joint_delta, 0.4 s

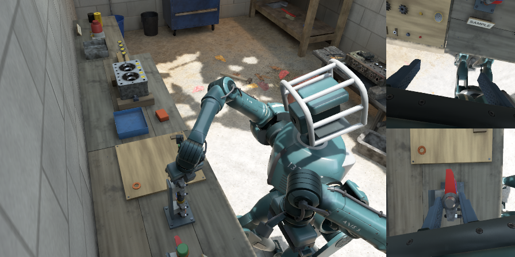R joints 134 0 -121 70 -55 97 130, 485 -50 1018, 9 -36 -93, -97 -24 0, 31. L joints 170 52 -132 93 134 -115 33, 329 332 1155, 0 0 -100, 0 -100 0, 110. Torso joints 251. Base. Camera 642 637 1844, -22 -73 -65, -96 29 0

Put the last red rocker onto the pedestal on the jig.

R499501499505499496503515 B500500500
